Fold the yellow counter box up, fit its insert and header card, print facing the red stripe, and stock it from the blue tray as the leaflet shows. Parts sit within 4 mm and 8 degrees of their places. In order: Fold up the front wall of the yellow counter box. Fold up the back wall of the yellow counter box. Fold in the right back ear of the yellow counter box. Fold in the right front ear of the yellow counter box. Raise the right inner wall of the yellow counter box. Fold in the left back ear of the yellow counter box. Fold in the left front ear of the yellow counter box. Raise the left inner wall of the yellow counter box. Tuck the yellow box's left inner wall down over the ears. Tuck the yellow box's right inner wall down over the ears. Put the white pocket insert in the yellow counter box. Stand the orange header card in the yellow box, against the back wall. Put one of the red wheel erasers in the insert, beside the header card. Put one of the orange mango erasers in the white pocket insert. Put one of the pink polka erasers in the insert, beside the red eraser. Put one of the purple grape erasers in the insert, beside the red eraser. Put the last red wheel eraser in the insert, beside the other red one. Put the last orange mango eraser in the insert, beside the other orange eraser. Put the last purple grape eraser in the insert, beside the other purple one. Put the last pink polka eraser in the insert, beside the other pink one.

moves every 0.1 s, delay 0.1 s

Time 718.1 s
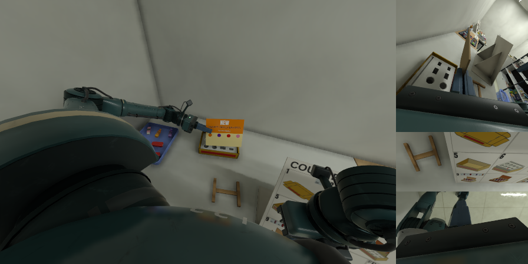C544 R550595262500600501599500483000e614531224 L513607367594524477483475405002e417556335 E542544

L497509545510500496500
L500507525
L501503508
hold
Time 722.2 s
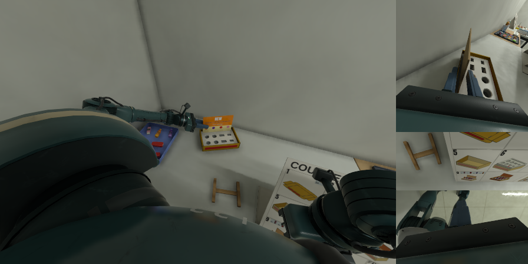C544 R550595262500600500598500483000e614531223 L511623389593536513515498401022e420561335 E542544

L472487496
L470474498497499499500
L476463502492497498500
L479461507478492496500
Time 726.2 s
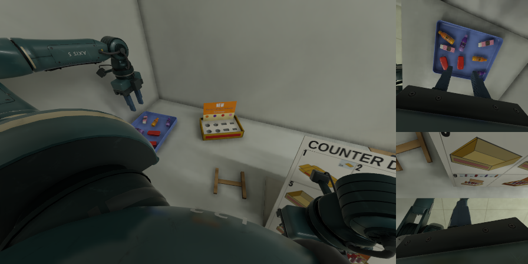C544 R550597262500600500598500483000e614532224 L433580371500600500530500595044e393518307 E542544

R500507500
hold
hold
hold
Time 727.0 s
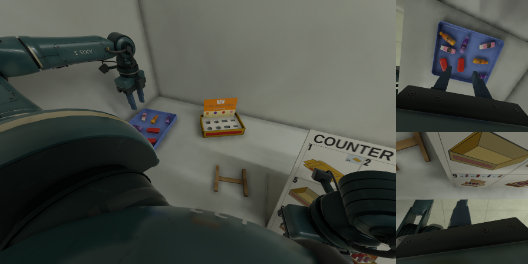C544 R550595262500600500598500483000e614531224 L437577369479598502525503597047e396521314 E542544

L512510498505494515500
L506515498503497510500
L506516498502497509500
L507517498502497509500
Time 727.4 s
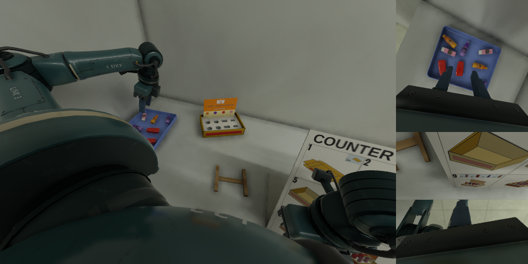C544 R550595262500600500598500483000e614531224 L441582368460591506518501598043e401530323 E542544

L506517498502497509500
L505525499502498510500
L504540500502499511500e513532513
L503548500501499509500e512525510
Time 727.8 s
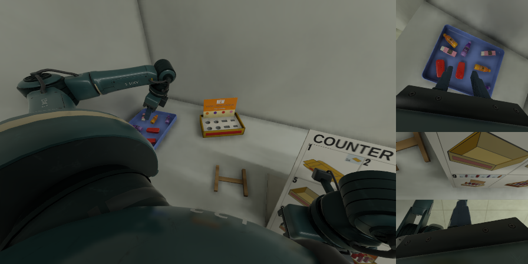C544 R550595262500600500598500483000e614531224 L443594368447584508515501599043e406544328 E542544

L502543500501500505500
L500531500
L499515500
L500503500
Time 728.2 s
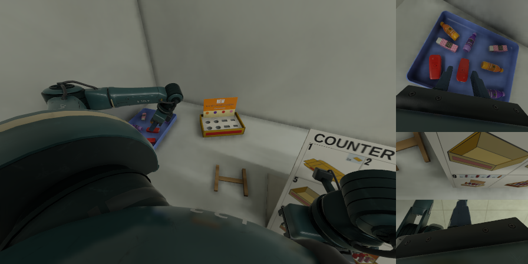C544 R550595262500600500598500483000e614531223 L444607368443582508515501599043e409548330 E542544

hold
hold
L497512502500498500500
L495522504500497500500
L496517503
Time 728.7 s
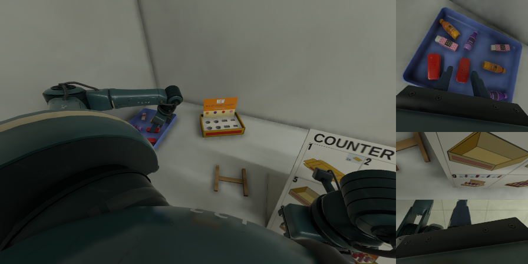C544 R550595262500600500598500483000e614531223 L443611368443582507513501599043e409550330 E542544

hold
L500500500
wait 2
L500502500
L500504500
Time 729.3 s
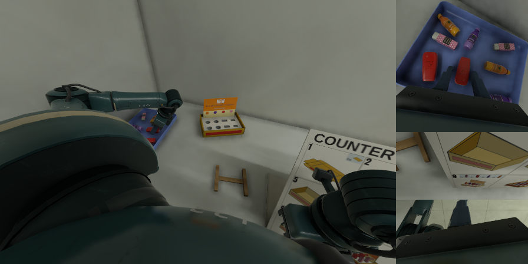C544 R550595262500600500598500483000e614531223 L442613369443582507513500599043e409550330 E542544

L500505500
L500505500
L501505500
L500500500
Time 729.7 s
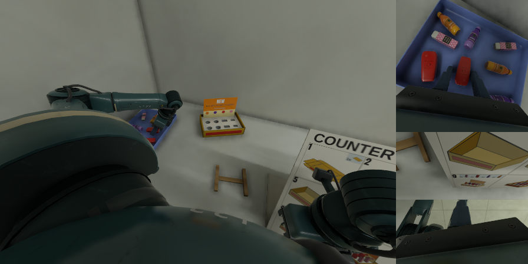C544 R550595262500600500598500483000e614531224 L442614369443582507512500599043e410551331 E542544

hold
hold
hold
hold
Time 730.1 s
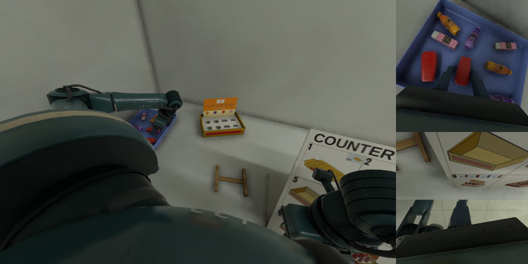C544 R550595262500600500598500483000e614531224 L442614369443582507513500599043e409551330 E542544

hold
L500500500500500500475
hold
hold
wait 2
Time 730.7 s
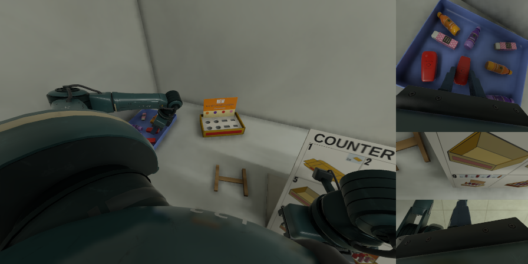C544 R550595262500600500598500483000e614531223 L442614369443582507513500599030e409550330 E542544

hold
L503488501498503500500
L507467501494509500500
L510458500490516501500
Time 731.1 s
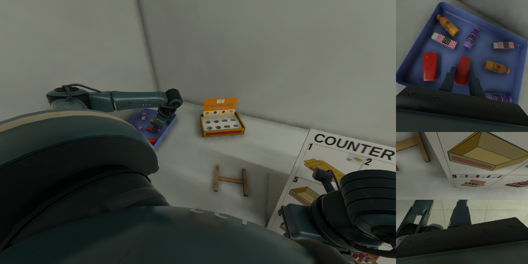C544 R550595262500600500598500483000e614531223 L444608369443582507519504598030e409549330 E542544

L511467500487522502500
L511478501486526502500e502490504
L514480501486530502500e505486506
L520478502485536502500e505488506
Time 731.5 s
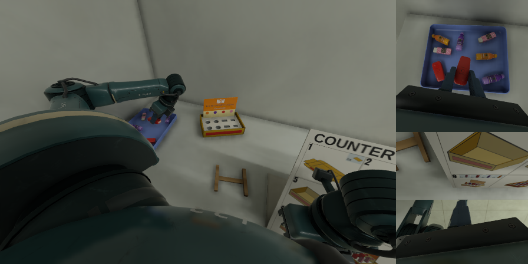C544 R550595262500600500598500483000e614531223 L449596369445583512552523582030e411545332 E542544

L526480502484541503500e509492508
L530483503484543504500e511494509
L533486502485544506500e514494511
L535488502486543507500
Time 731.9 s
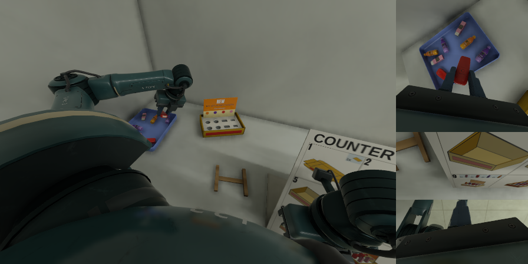C544 R550595262500600500598500483000e614531224 L461589370452584524586541529030e415543336 E542544

L538490502487543509500
L540492503488543510500
L541493503489542512500
L542494502490542513500e527498513
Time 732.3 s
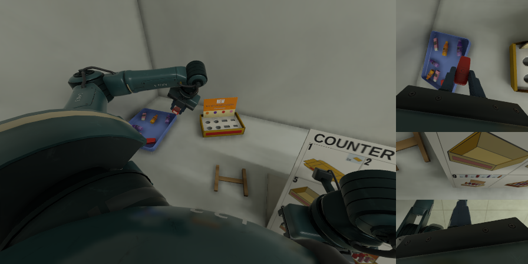C544 R550595262500600500598500483000e614531224 L478585371459584537578553466030e426543341 E542544

L543496502491542515500e529491513
L544497502492543516500e530486512
Re500498500 L543497502492542518500e530484509
L541498502493541519500e530488508
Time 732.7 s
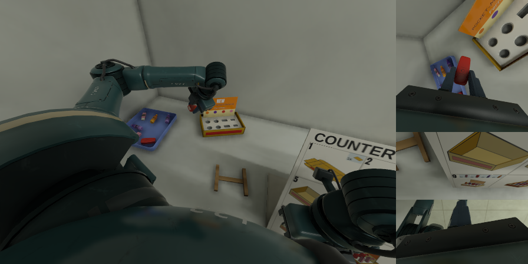C544 R550595262500600500598500483000e614531224 L496583372467581549528558424030e439538346 E542544

L540500502495540521500e531491506
L538501502496540522500e530492504
L536501502496539523500e527495503
L534501502497538524500
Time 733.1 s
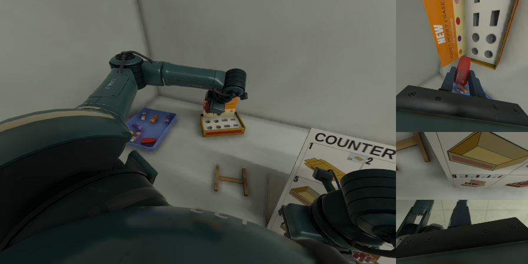C544 R550594262500600500598500483000e614530223 L510583373474576560471552420030e449534348 E542544

L531503502498538526500
L528505502499537528500
L525505502500536529500
L522506501501535530500
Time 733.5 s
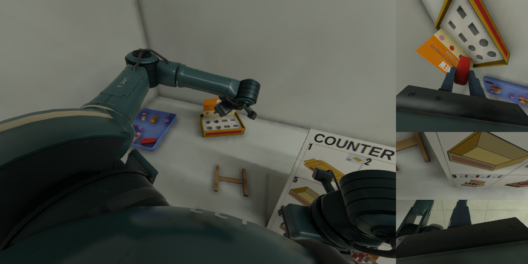C544 R550595262500600500598500483000e614531224 L524586374482568571413523456030e462532348 E542544

L520512501504530525500
L519521502508522516500
L513521501508513508500
L506512500
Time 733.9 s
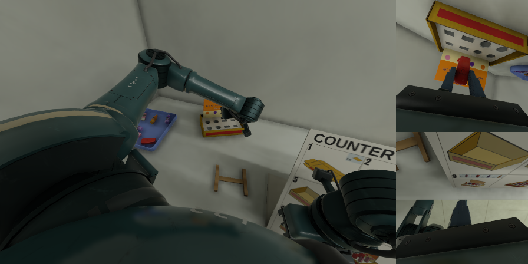C544 R550595262500600500598500483000e614531223 L532593374491558581401500489030e469533348 E542544

hold
hold
hold
hold
L499507514491500504500
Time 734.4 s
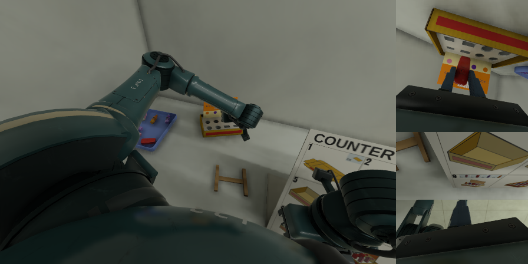C544 R550595262500600500598500483000e614531224 L532594374492557582400500490030e469534348 E542544

L499514527483501507500
L499514525485501505500
L499511513491501502500
L499508505
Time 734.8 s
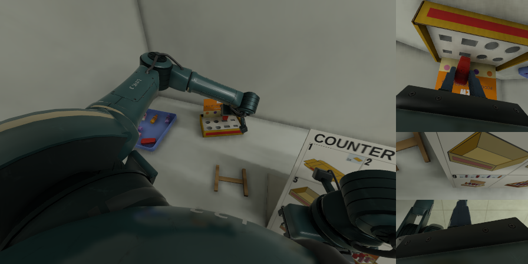C544 R550595262500600500598500483000e614531223 L532599382488570570401491492030e468534348 E542544

L500507502499500501500
L501505503
L503502504502500500500
L502503500509500496500
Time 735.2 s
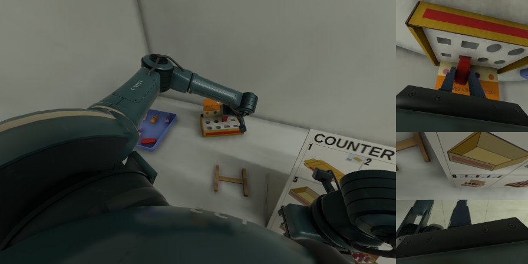C544 R550595262500600500598500483000e614531224 L532601384487571569401490492030e468536348 E542544

L499505495515499493500
L498505495511499495500
L500502498504500498500
hold
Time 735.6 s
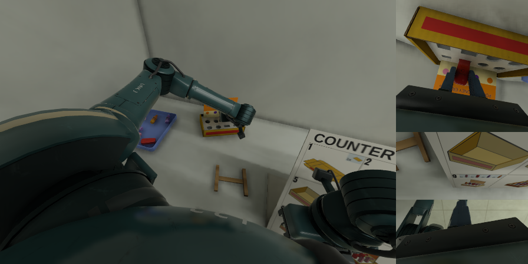C544 R550595262500600500598500483000e614531223 L532603383491561578400498490030e468538348 E542544

hold
L499503499503500499500
L498506498505500498515
L499506498504500499509
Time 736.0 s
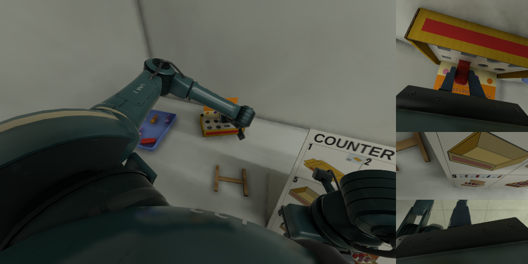C544 R550595262500600500598500483000e614531224 L532604382492559581400500490035e469539348 E542544

hold
L500500500
L500497499
L501487490
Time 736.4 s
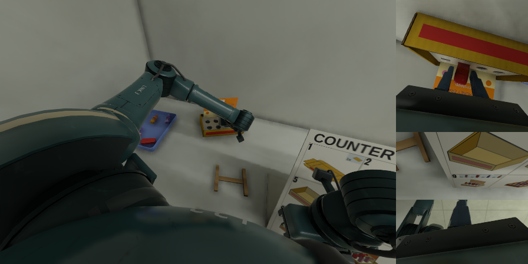C544 R550595262500600500598500483000e614531223 L531604382492557582400501490039e469539348 E542544

L500477482499499498500
L488478483496493487500
L474487488492487474492
L459495491489482466500
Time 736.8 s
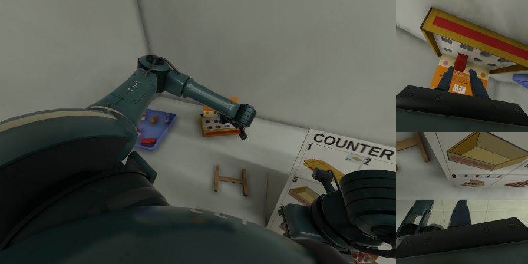C544 R550595262500600500598500483000e614531224 L527596375496563577404518480034e459536348 E542544

L449499491488479464500
L441501490488477466500
L437501490488477469500
L434501489488478472500
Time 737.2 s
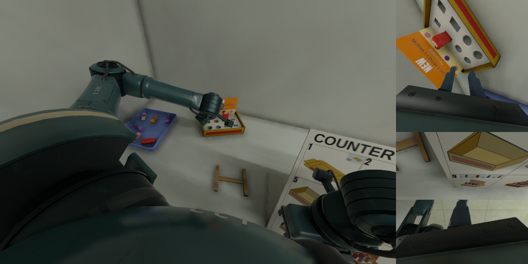C544 R550595262500600500598500483000e614531223 L503596371507575565435553446031e425539341 E542544

L433501489488479474500
L432502489487480477500
L432503489486479478500e437505426
L432503488486479479500e449509421
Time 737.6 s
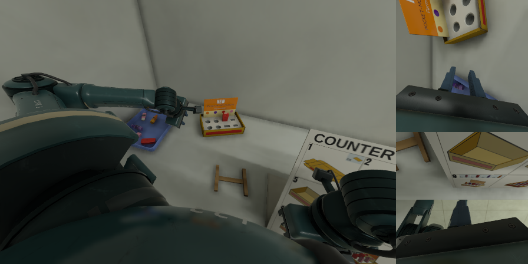C544 R550595262500600500598500483000e614531223 L475596366517583554477556421031e394540315 E542544

L432503488486478479500e461511419
L431503488487476481500
L432504489488474482500
L432505489489471483500e492508438
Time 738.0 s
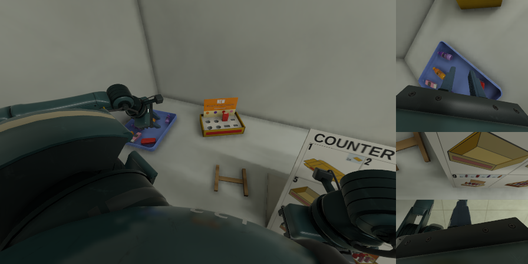C544 R550595262500600500598500483000e614531223 L447597361525586545522540411031e381544283 E542544

L432506490490468483500e498511446
L438509490489465481500
L447511491490465481500
L462516494493475487500
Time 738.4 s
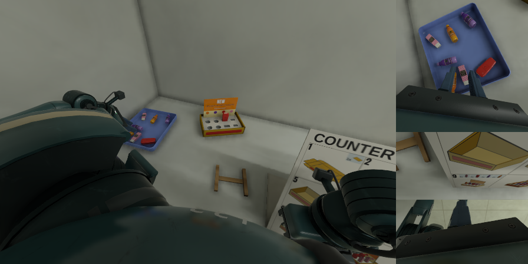C544 R550595262500600500598500483000e614531223 L421600358526586544570514430031e381548263 E542544

L474520496496487494500e500493491
L488514498e499488499
L496504499499499500500e499494499
hold
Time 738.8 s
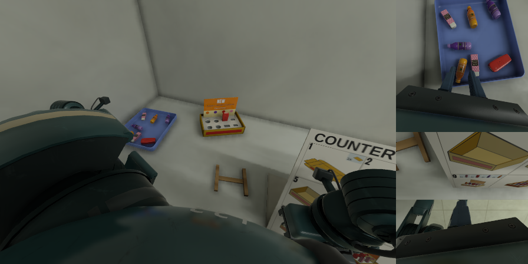C544 R550595262500600500598500483000e614530223 L414605357525586544579508439031e381545261 E542544

hold
L501507504500503501500e499493510
L502514506499505502500e498489517
L502511505499504502500e498491512
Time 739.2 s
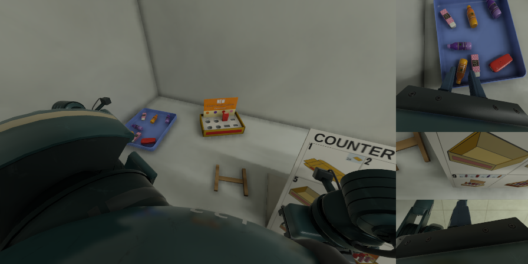C544 R550595262500600500598500483000e614531224 L415609358526587542577508436031e381543264 E542544

Le499496503
hold
hold
L500501500
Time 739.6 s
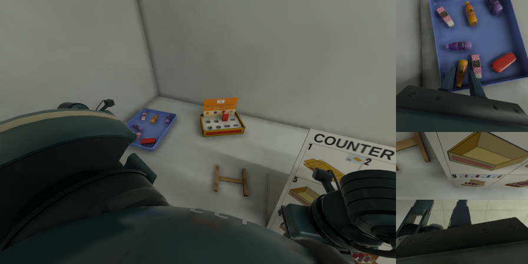C544 R550595262500600500598500483000e614531224 L415609358526587542576509435031e381542265 E542544

L500503500
L500505500
L500506500
L500506501
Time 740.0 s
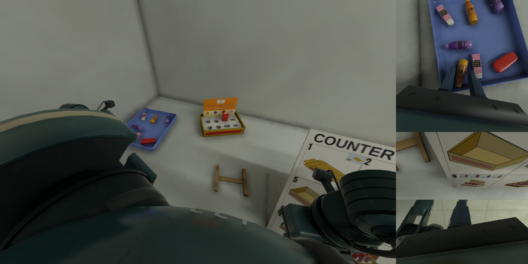C544 R550595262500600500598500483000e614531223 L415611358526587542576509435031e381543266 E542544

L499505501
L499505500
L499505500
L500506500
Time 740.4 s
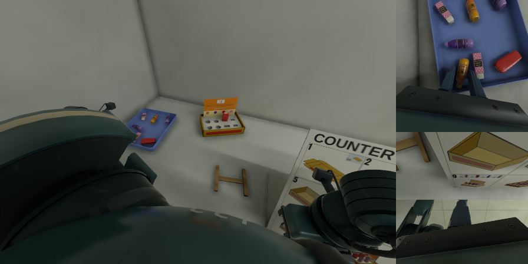C544 R550595262500600500598500483000e614531224 L415613358526587542576509435031e381543266 E542544

L500506501
L500500500
hold
hold
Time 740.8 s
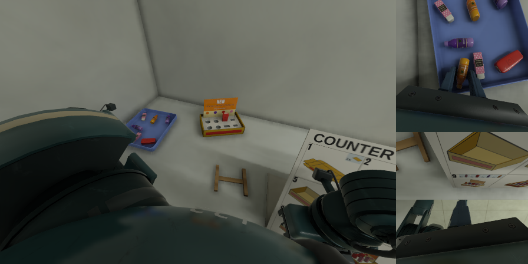C544 R550595262500600500598500483000e614531224 L415614358526587542576508435031e381543267 E542544

hold
hold
hold
L500500500500500500479
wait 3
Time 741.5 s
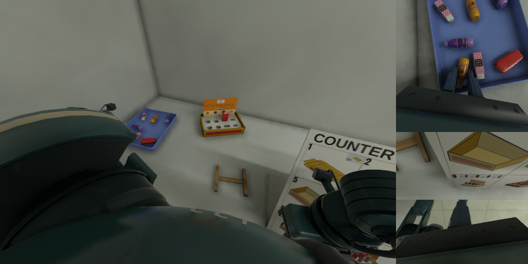C544 R550595262500600500598500483000e614531224 L415614358526587542576509435021e381543267 E542544

L500498500500501500500
L505478501502506503500
L513453502504513506500e499487496
L527446503507523511500e499488503
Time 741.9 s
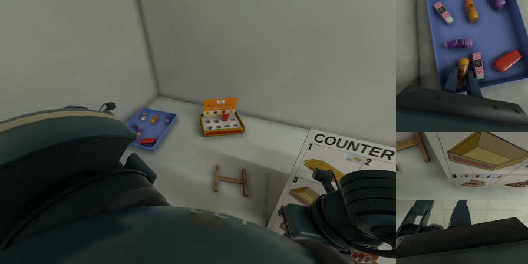C544 R550595262500600500598500483000e614531223 L416607359526587542572512431021e381540266 E542544

L541453504509533517500e500489515
L554466507511537519500e500488529
L562476508511536518500e501493539
L566483509511533518500e503496548
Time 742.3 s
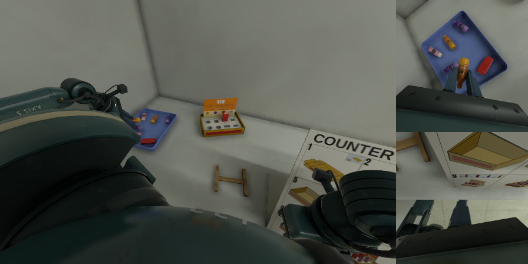C544 R550595262500600500598500483000e614530224 L434589361525587542528535410021e381535277 E542544

L568487509513531519500e509498558
L567492510516528521500
L568493511519526523500
L567496511519525525500
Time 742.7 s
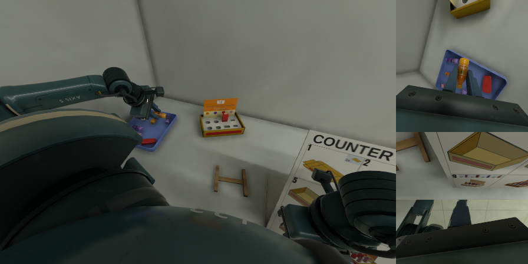C544 R550596262500600500598500483000e614531224 L463586364520585550474553420021e388536304 E542544

L566498511519525527500
L564501510519524531500
L560503509519523533500
L553505508517522535500
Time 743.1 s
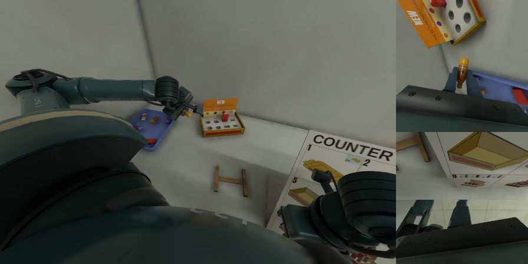C544 R550596262500600500598500483000e614531224 L489586369508574567426550454021e414543335 E542544

L545508507516521536500
L536515506516516534500
L528521504516511529500e554507517
L518521502512506519500e541498511
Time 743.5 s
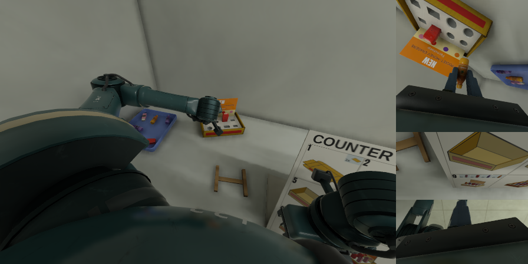C544 R550596262500600500598500483000e614531224 L507591372495556583402512487021e440549346 E542544

L508516502e523494505
L502511501501500501500
hold
hold
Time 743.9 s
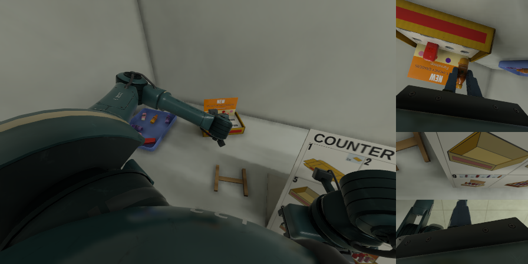C544 R550595262500600500598500483000e614530223 L510596373492548587400501491021e447547347 E542544

hold
L499506514492500499500
L498512527485500499500
L498512525486500499500
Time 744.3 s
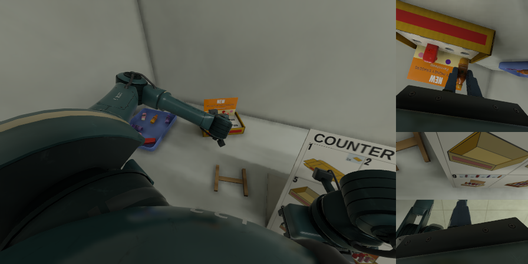C544 R550595262500600500598500483000e614531224 L510598376492554584401501490021e443546347 E542544

L499509514492501499500
L500507505
L500506501
L500505502501500500500
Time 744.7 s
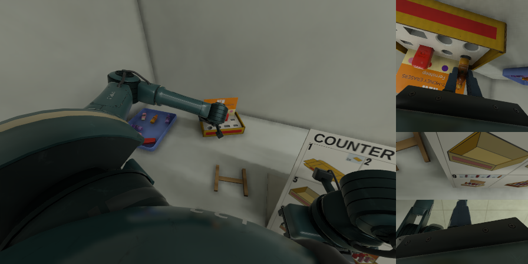C544 R550595262500600500598500483000e614531224 L510602382493563577400501491021e442546347 E542544

L499504503503500500500
L500504500508500501500
L501504497512499502500
L501503496509499501500
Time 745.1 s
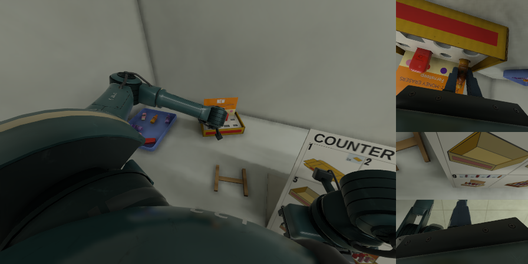C544 R550595262500600500598500483000e614531223 L510604382493557582400501491021e444548347 E542544

L500501498504500500500
hold
hold
L500503500502500500500
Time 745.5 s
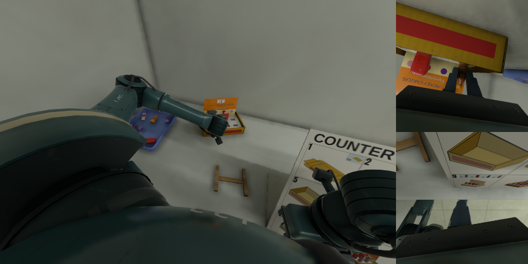C544 R550595262500600500598500483000e614531224 L510604381492551585400501490021e445549347 E542544

L500506499503500500515
L500505499502500501505
hold
L501500500501500500500
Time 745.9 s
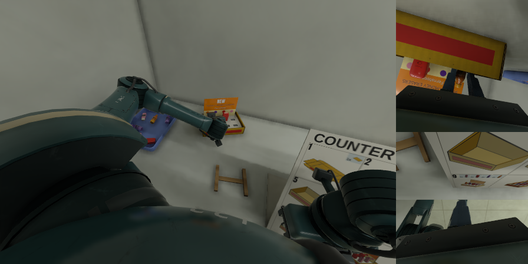C544 R550595262500600500598500483000e614531223 L510606381492549587400501490026e446550347 E542544

L501498498
L501489488e504489502
L500479478498500500500e504479503
L486478479491502504500e486472500
